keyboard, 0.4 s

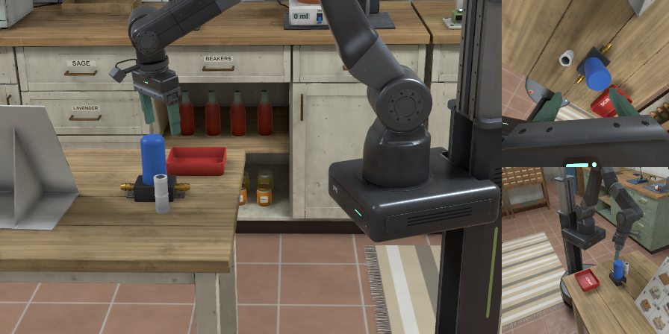R -206 614 1734, 8 99 10, -67 -2 74, 85. Camera 798, -1 38 92, 100 2 0

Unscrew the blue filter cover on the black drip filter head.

> a27 f8 w20 k4 e23 j5
